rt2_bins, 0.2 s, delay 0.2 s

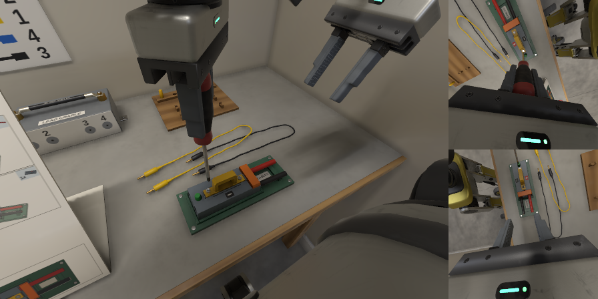R 269 -319 222, 3 47 -88, 100 -6 0, 44. L 291 -112 224, 0 0 -100, -73 68 0, 29. Base. Head -30 47. Camera 109 -40 374, 59 -34 -73, -50 -86 0

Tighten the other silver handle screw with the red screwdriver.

0 128 128 128 128 128 128 152 128 128 125 128 128 129 255 128 128 128 128 128
